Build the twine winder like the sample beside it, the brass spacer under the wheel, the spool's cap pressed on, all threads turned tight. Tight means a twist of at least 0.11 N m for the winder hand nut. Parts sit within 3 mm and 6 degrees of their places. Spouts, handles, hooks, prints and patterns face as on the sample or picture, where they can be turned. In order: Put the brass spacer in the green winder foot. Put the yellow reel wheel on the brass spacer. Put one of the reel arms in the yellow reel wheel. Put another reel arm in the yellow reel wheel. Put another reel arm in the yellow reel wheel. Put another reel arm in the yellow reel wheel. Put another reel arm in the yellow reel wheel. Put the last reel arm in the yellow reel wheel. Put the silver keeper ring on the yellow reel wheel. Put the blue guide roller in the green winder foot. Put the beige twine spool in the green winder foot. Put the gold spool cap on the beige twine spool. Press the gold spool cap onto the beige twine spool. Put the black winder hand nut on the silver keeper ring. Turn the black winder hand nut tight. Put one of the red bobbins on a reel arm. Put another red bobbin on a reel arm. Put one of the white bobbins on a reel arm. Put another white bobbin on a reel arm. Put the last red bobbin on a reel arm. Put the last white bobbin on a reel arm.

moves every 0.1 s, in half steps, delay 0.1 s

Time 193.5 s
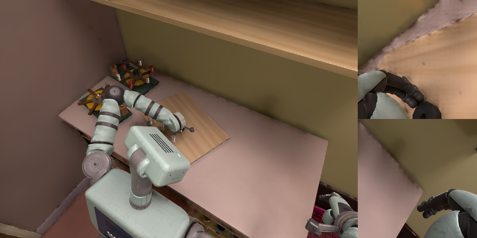C552 R592645283500600500553500585081t513490603i518589604m503590605e567654214 L498723410500600500489500401049t513492604i520430605m505430605e427655405

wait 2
Lt500496500i500503500m500503500
Lt500494500i500505500m500505500
Li500505500
Lt500495500i500505500m500505500
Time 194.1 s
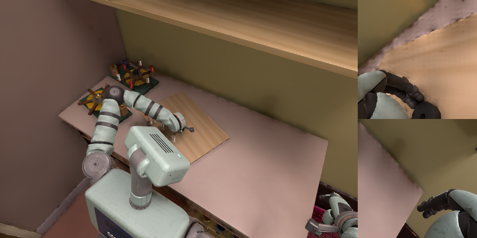C552 R592645283500600500553500585081t513490603i518589604m503590605e567654214 L498723411500600500489500401044t513489604i520433605m505432605e427655406

Lt500496500i500505500m500505500
Lt500496500i500504500m500505500
Lt500496500i500504500m500505500
Lt500501500i500499500m500505500
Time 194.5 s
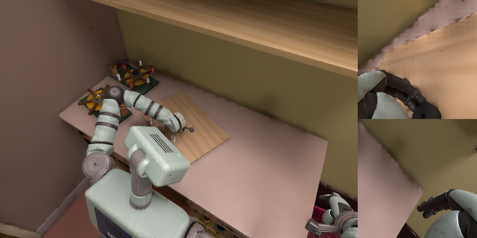C552 R592645283500600500553500585081t513490603i518589604m503590605e567654214 L498723411500600500489500401034t513484604i520438605m505438605e427655406

Lt500497500i500501500m500501500
Lt500492499i499503500m500502499
Lt501486497i499506499m500504498
hold
